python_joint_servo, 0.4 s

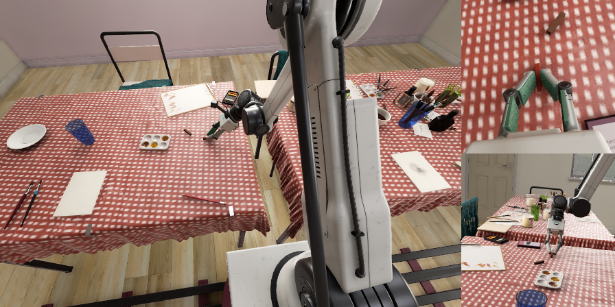R joints -4 48 156 42 84 -84, 640 209 19, 6 68 -73, 100 -8 0, 9. Torso joints 253. Camera 53 190 670, 59 -8 -80, -13 -99 0
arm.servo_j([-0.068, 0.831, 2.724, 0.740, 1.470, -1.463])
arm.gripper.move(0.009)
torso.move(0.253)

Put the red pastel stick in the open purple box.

arm.servo_j([-0.064, 0.777, 2.660, 0.721, 1.457, -1.444])
arm.gripper.move(0.005)
